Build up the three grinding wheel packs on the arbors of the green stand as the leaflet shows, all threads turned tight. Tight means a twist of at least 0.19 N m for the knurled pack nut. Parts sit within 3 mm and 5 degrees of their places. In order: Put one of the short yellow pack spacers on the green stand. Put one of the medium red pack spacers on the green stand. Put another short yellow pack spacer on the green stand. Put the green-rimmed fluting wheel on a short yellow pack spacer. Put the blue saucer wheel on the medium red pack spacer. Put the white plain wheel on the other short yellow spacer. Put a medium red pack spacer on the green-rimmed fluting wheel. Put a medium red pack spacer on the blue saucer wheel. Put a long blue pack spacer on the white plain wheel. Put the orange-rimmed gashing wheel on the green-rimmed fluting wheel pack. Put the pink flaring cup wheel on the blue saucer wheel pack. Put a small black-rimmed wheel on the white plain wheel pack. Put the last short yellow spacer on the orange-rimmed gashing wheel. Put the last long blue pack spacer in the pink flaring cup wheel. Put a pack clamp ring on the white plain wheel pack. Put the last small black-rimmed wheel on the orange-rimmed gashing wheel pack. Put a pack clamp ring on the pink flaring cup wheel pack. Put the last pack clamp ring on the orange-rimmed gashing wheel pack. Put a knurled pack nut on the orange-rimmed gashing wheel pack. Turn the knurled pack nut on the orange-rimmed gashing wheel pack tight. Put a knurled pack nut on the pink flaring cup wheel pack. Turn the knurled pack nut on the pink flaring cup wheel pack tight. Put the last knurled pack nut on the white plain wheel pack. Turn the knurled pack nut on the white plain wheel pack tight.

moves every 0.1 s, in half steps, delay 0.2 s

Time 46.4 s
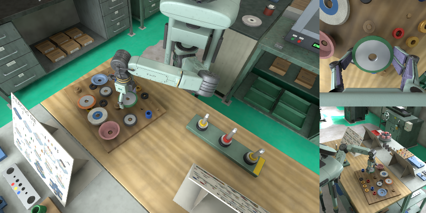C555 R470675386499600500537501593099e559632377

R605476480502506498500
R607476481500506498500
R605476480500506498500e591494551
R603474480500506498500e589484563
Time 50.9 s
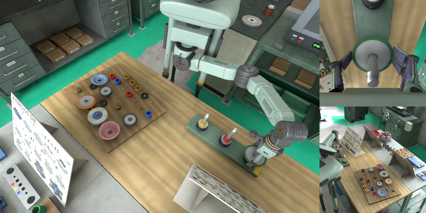C555 R617686318500600500564500577099e616648406

R500498500
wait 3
R500500500500500500513
hold
hold
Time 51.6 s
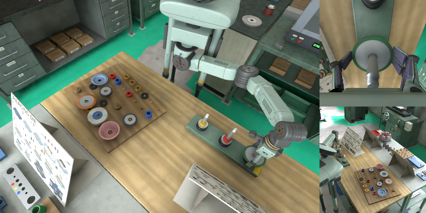C555 R617686318500600500564500577099e616649406

hold
R500500500
hold
R500492500
R498472500
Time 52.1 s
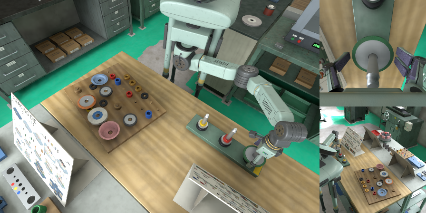C555 R617686318500600500564500577112e616649406

R498448500
R500426500
R500412500
R498406502
